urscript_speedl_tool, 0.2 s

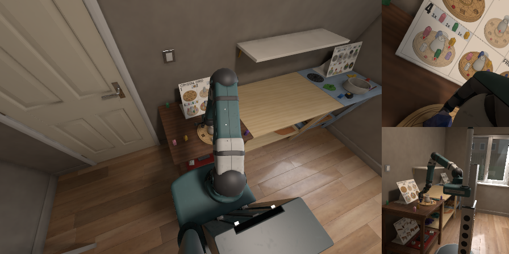R 99 850 598, -4 100 -1, 4 1 100, 11, tips 15 28 125, 16 64 125, 6 44 66. Base. Head -19 56. Camera 1661, 0 83 56, 100 0 0

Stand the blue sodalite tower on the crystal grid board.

speedl(in_tool([-0.001, 0.001, 0.016, 0.00, 0.00, 0.00]), a=5)
rq_move(255)
set_thumb([0.000, 0.000, 0.000])
set_index([0.000, 0.000, 0.000])
set_middle([0.000, 0.000, 0.000])
set_base([0.000, 0.000, 0.00])
set_head([0.00, 0.00])
